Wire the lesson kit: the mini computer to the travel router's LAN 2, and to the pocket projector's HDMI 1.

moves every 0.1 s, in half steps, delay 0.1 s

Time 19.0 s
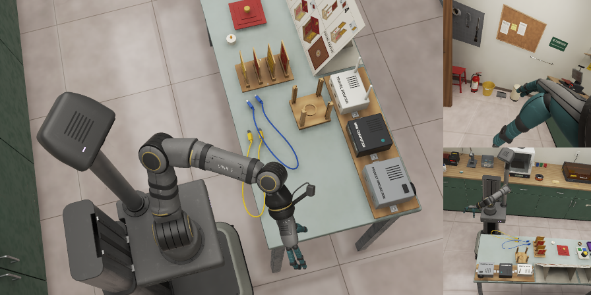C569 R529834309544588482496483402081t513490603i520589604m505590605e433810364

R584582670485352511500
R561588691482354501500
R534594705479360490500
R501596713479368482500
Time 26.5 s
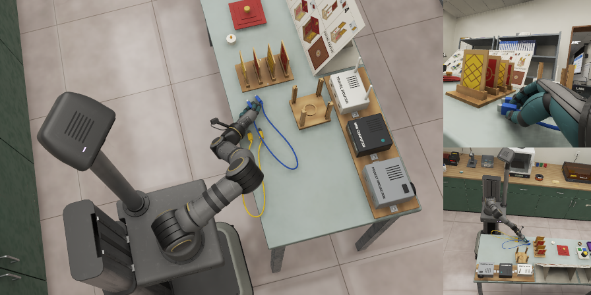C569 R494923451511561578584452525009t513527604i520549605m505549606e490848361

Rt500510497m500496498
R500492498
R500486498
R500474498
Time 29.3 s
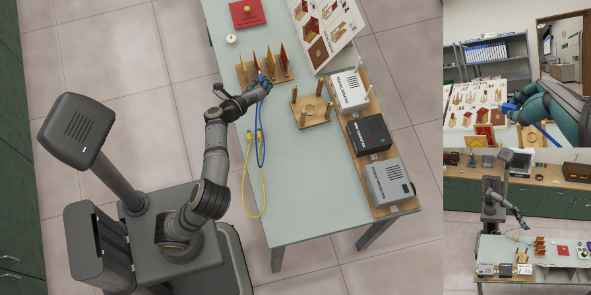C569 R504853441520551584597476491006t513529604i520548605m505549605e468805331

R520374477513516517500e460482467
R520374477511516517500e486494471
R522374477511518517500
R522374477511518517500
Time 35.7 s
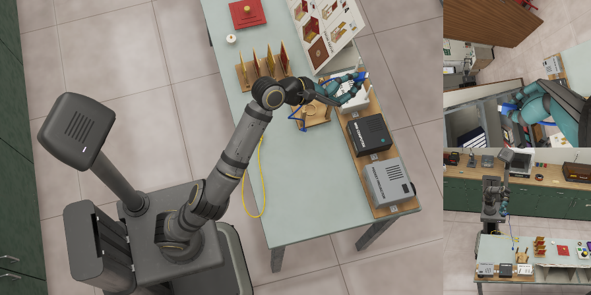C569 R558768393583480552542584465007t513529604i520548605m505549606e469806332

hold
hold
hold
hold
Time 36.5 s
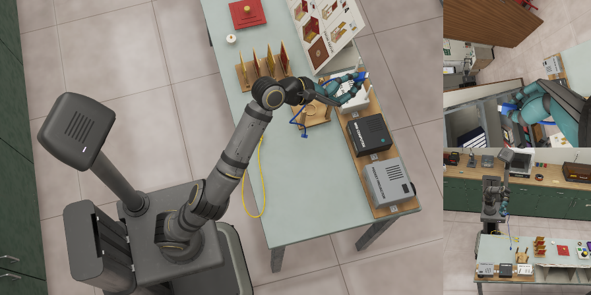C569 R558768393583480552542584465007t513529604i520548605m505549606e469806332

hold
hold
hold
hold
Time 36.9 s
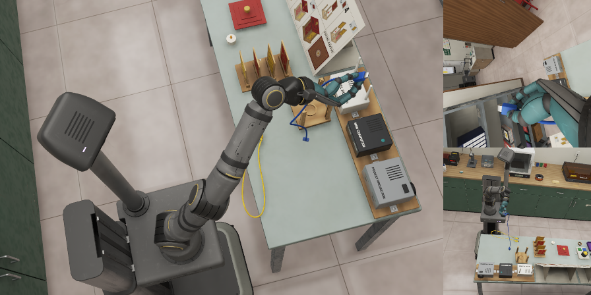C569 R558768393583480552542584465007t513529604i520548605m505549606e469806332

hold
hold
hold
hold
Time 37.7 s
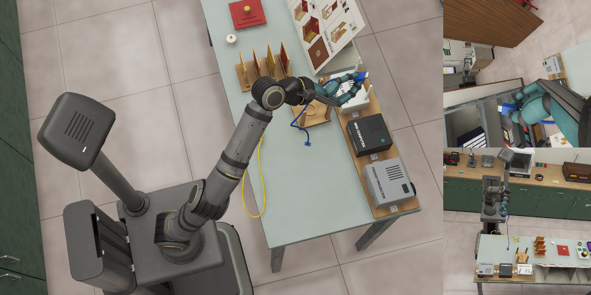C569 R558768393583480552542584465007t513529604i520548605m505549606e469806332

hold
hold
hold
hold
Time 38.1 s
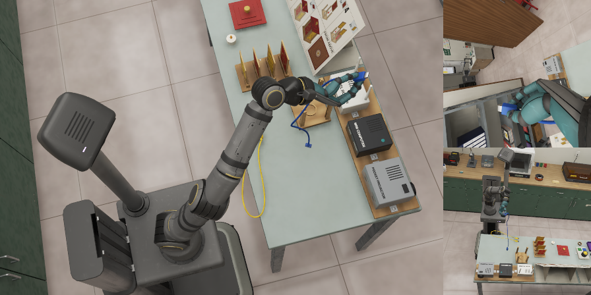C569 R558768393583480552542584465007t513529604i520548605m505549606e469806332

hold
hold
hold
hold
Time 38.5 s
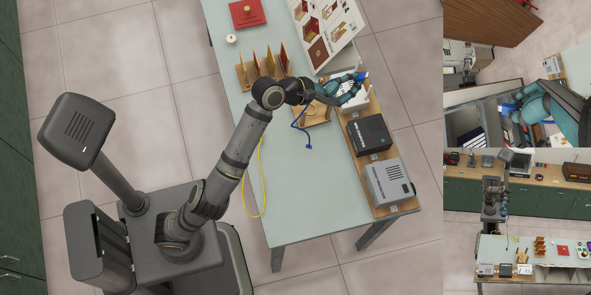C569 R558768393583480552542584465007t513529604i520548605m505549606e469806332

hold
hold
hold
hold
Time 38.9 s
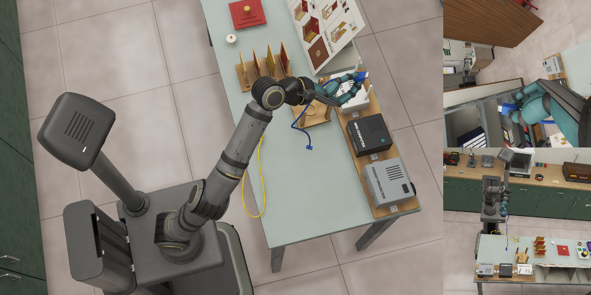C569 R558768393583480552542584465007t513529604i520548605m505549606e469806332

hold
hold
hold
hold
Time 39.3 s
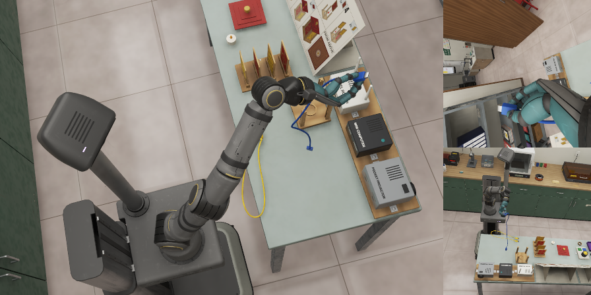C569 R558768393583480552542584465007t513529604i520548605m505549606e469806332

hold
hold
hold
hold
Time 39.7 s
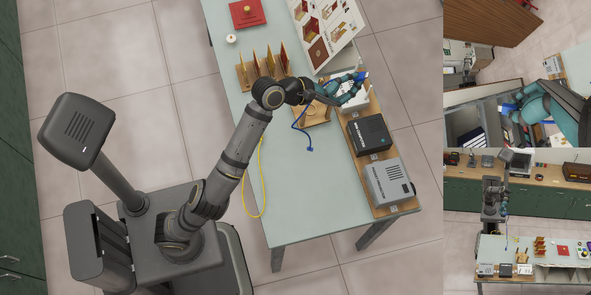C569 R558768393583480552542584465007t513529604i520548605m505549606e469806332

hold
hold
hold
hold
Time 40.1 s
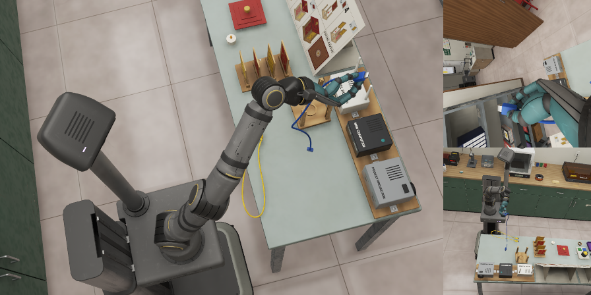C569 R558768393583480552542584465007t513529604i520548605m505549606e469806332

hold
R504508496
R509520493500498502500
R515542487502496506500
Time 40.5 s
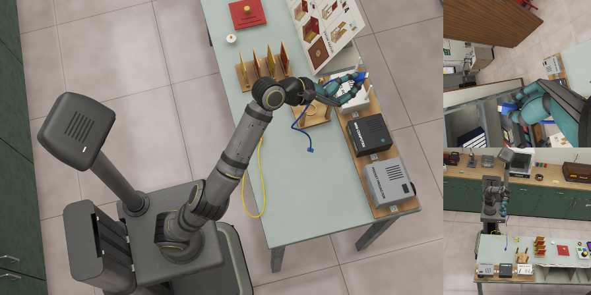C569 R558769393583480552542584465007t513529604i520548605m505549606e469806332

R519560481501494508500
R524578478501492510500m500494497
R528590476501492512500t502512496m499493496
R528598476501492514500t502514495i499494498m499492496
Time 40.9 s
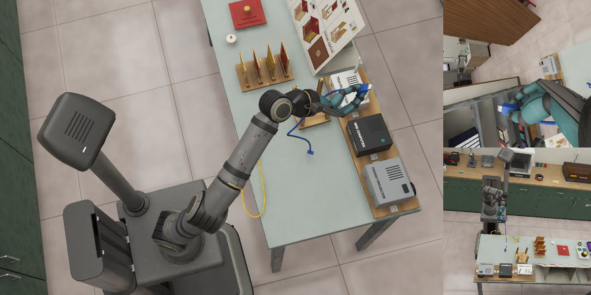C569 R562781390582484555539586467007t513529604i520548605m505549605e467805324

R526602478503490514500t502515495
R519604481503488516500
R517610485503488518500
R513614491503486520500
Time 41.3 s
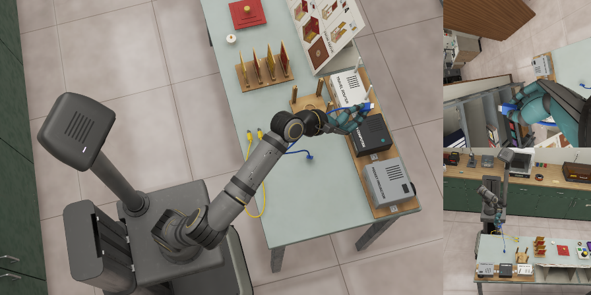C569 R566800386579490560533590471006t513529604i520548605m504549605e468806315

R510618495503486520500
R508620495503486520500
R506620496503486520500
R506622496502484522500
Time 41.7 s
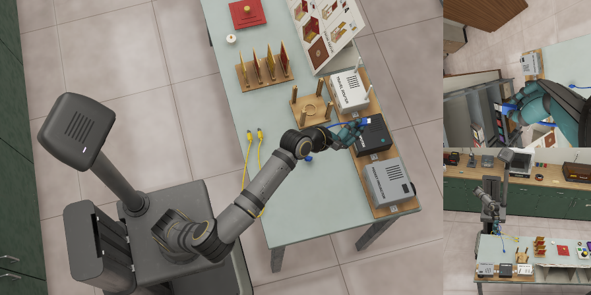C569 R567819386575497566526593474006t513529604i520548605m504549605e471810307

R508622497502484522500
R508620497502484522500
R508620497503486520500t502512496m500494497
R508620497503486520500t501510497i499495498m500495498
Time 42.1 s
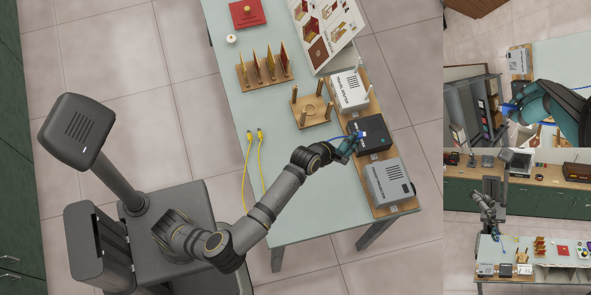C569 R568841385569506573515596478006t513529604i520548605m504549605e477817302

R508622497503486520500t501509497
R508620497502486522500
R508620497502486522500
R506620496502484522500
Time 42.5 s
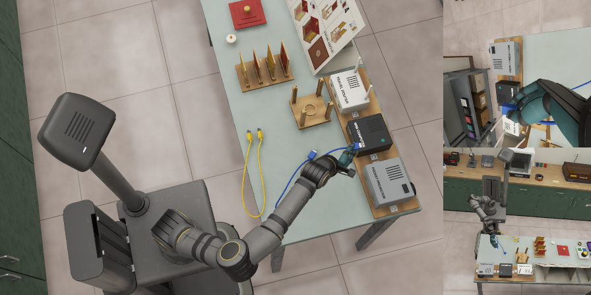C569 R570866385560514579503598481007t513529604i520548605m504549605e485827298

R506622496503484520500
R508622497503486520500
R508618499503486520500
R508610497503488518500
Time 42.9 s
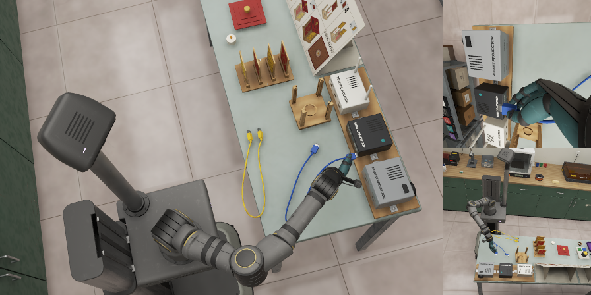C569 R571889385550519585492598482007t513529604i520548605m504549605e492841296

R506598496503488516500
R504574496501492512500
R502550498501494510500
R500524500
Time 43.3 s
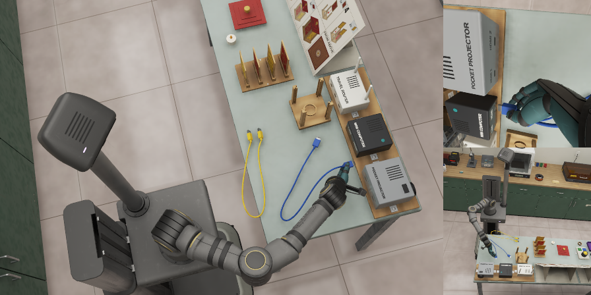C569 R572906385541523588484597483007t513529604i520548605m504549605e496855298

hold
R500500500
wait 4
R502502494
R503508488500500498500
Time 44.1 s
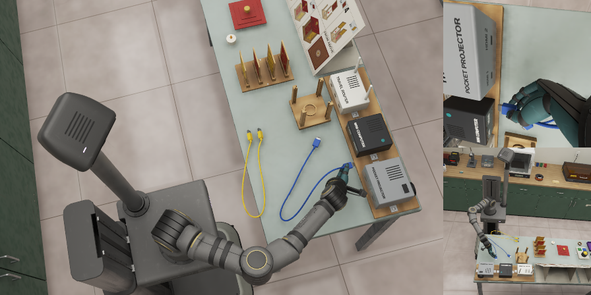C569 R572908385540523589482597483007t513529604i520548605m504549605e496857299

R506516476500502496500
R506522466
R511526459500504496500
R513528457502504496500
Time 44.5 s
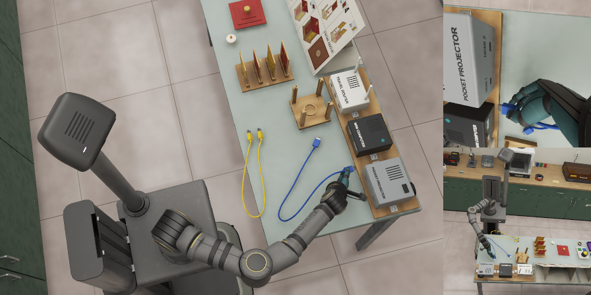C569 R572910381541522588484597483007t513529604i520548605m504549605e496859297

R515526463502504494500
R514520471
R513512485500502498500
R511506493
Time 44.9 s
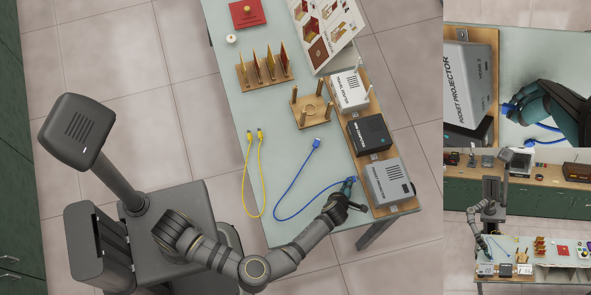C569 R575915374544520588486598484007t513529604i520548605m504549605e494862293

hold
hold
R500498500
hold
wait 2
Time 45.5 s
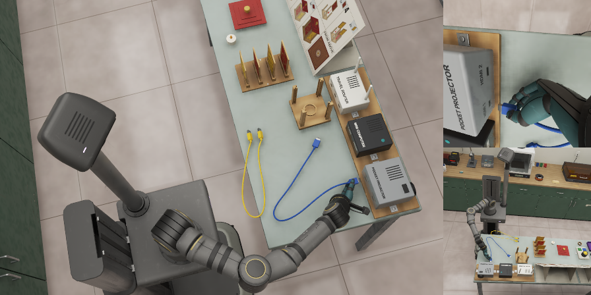C569 R576916374544520587486598484007t513529604i520548605m504549605e494863294

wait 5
R508502503
R516506503
R520506505t500510496m500496498
R516506505
R510502503
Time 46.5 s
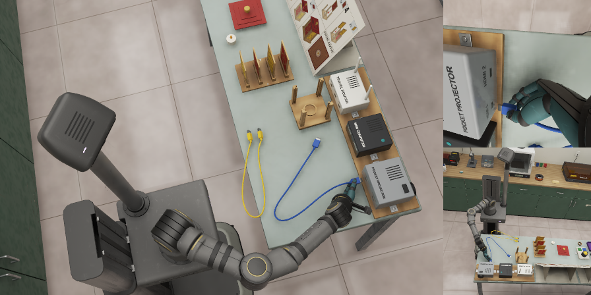C569 R578917374544520587486598484007t513529604i520548605m504549605e495865296

R504500500
hold
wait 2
R504500500
R506500500
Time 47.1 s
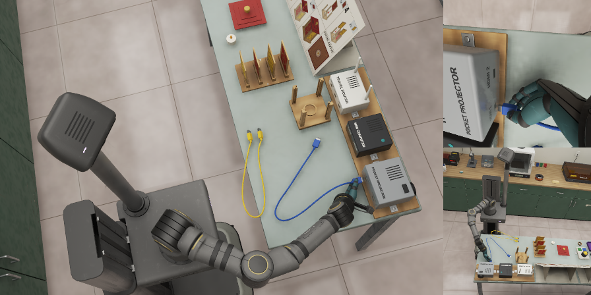C569 R580917374544520587486598484007t512529604i520548605m505549605e496865297

R508500503
R508500503500500502500
R508500503
R508500505
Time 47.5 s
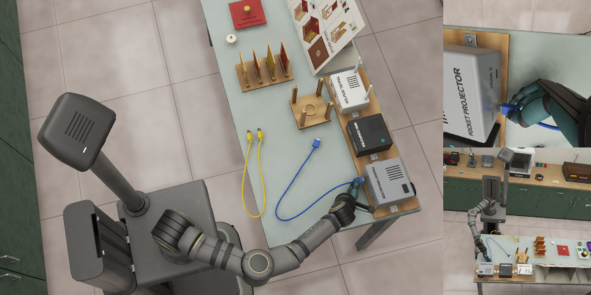C569 R581917375544520587486598484007t512529604i520548605m505549605e496866298

R508500505502500504500
R508498503504500506500
R510498503505500508500t502511497m500494498
R510496503503500508500t503513496i499494498m500493497
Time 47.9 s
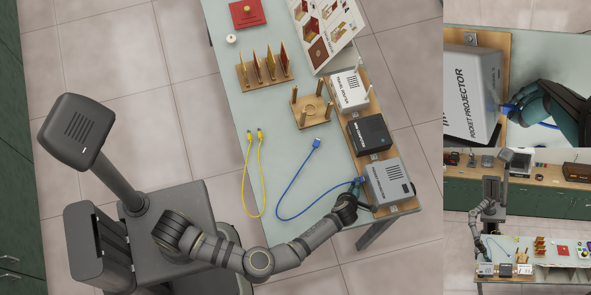C569 R582917375543521588484598485007t511529603i520548605m505549605e497867301

Rt504514496i499493498m500492497
hold
Rm500492496
hold
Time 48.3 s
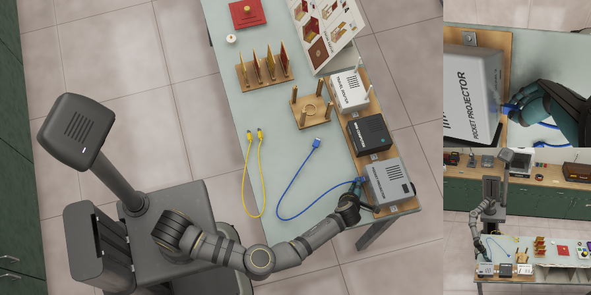C569 R583917375542521588480597486006t511530604i521548605m505550605e498867302

hold
R506500502502498502500t505516494i498492497m499490496
R506498500504496504500t505517493i498491496
R508498501504496506500
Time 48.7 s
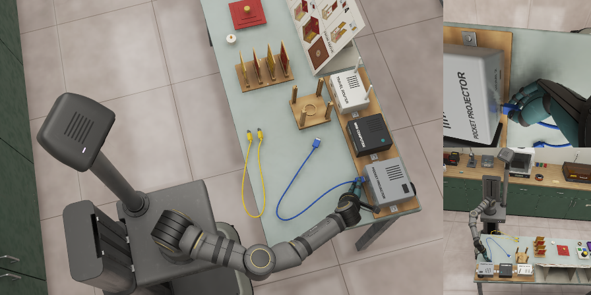C569 R583917375542521588480597486006t511530604i521548605m505550605e498867302

R508498503502496506500t506517493m500490495
R510498503
R512498503500500502500
R512498503
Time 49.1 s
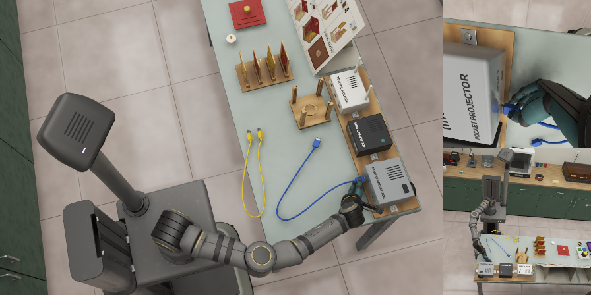C569 R583917375539522590476596487006t511530603i521547605m505550605e499868305

R514500503
R512500503
hold
Rt508516494m500489495
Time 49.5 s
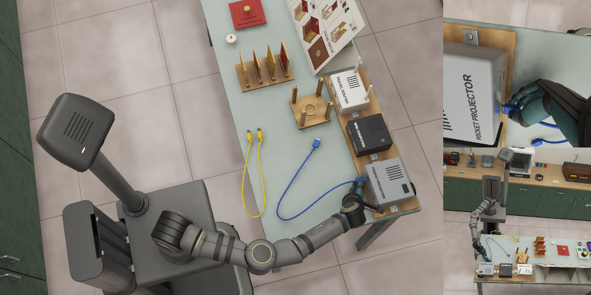C569 R584917376539522590476596487005t510531603i521547605m505550605e499869306

hold
hold
R510498503500500500500t509521491i496488495m499487493
Rt509522490m499486493
R512498503500500502500i497487495
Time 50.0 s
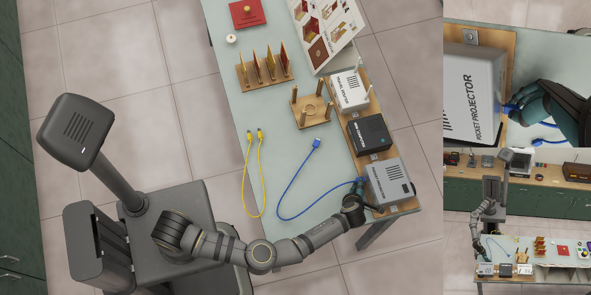C569 R584917376539522590476596487005t510531603i520547605m506550605e499869306

hold
R510500503
R512500503500500500500
Rt509522490m497485492
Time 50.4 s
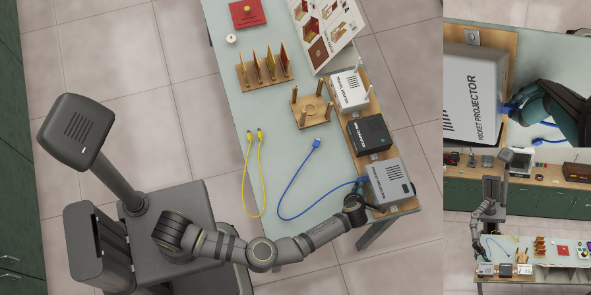C569 R584917376538522590475596487005t511531603i521547605m508549605e500869308

R512500503
hold
R512498503
Rt511522490m495484492
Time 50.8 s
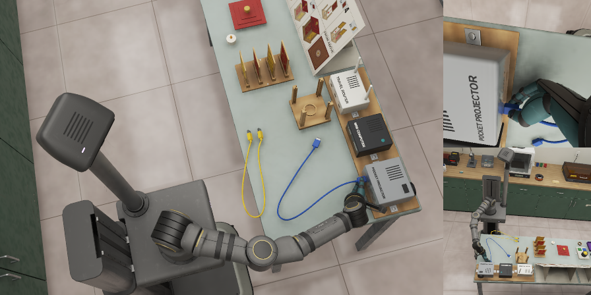C569 R585917376537523590475596486005t511531603i521547605m509549605e500869309

hold
Rt505522490i496488495m496488494
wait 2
R510498503502498500500t507523490i498487494m497486493
R512496505504498502500t508523489i499486494
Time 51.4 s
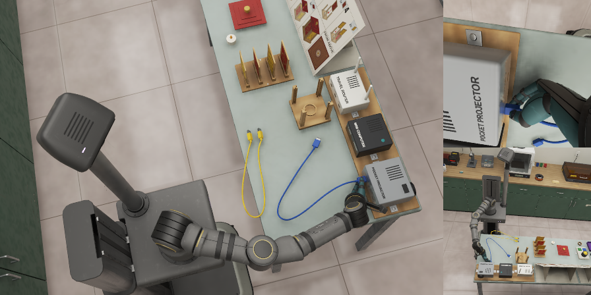C569 R585917376538523590475596486005t508532603i518548605m507550605e500869309

R514496505504500502500t508524489
R516494507502504502500m497485492
hold
R513494509500504500500
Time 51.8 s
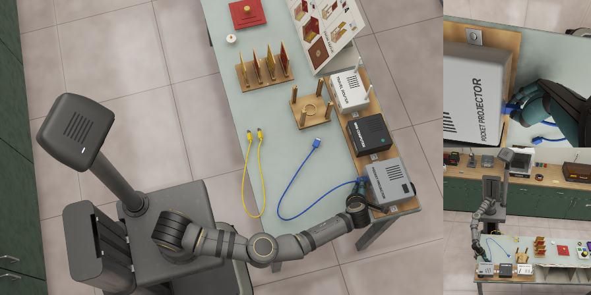C569 R585917376536522590473595488004t507533602i522547605m505551605e500870311

R510494507
R512494505
R510496505
hold
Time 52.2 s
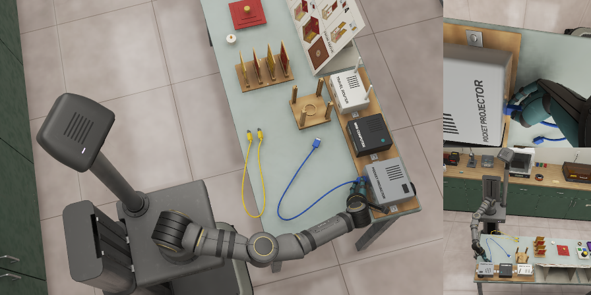C569 R586917376537523590472595487004t506533602i521547605m500551605e501869312

R506498506502502494500
R502498504503502492500
R498498504503502492500
R496496504t509523489i496487494m504485493
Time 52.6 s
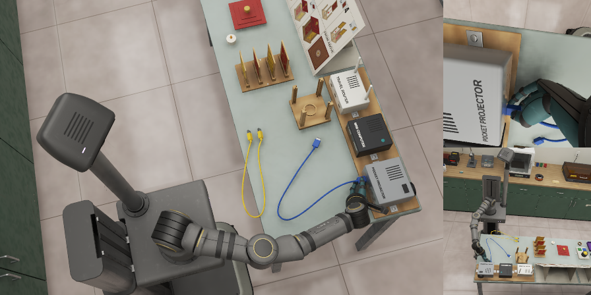C569 R586917376538521590474596488004t506532602i522547605m500551605e500869310

R496496504
hold
hold
hold
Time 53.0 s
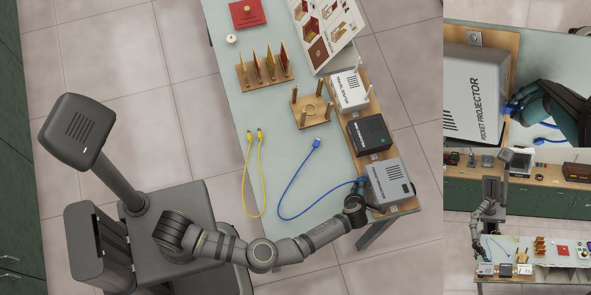C569 R585917376539520590476596489004t508532602i522548605m504551605e499869307

hold
Rt504512496i497493498m500492497
R500496500t499500500i500499500m500499500
R502496498t500499500i500501500m500501500
R502496496t500498500i500501500m500501500
R501496490t501498500i500502499m500501499
R499494480t501497500i500502499m500502499
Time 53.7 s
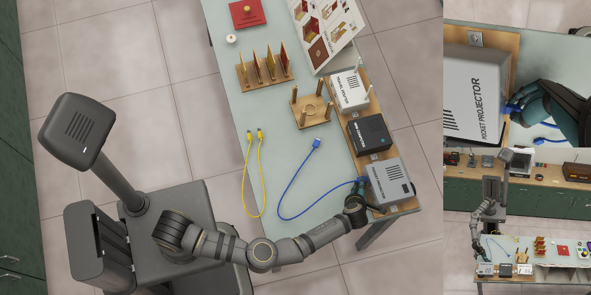C569 R585916375539520590476596489009t507531603i522550606m504553606e499869307

R496490466t502495501i500505499m500503499
R493484457t503495501i499505500m501503499
R489470451t504496501i498503500
R487456455m501500500
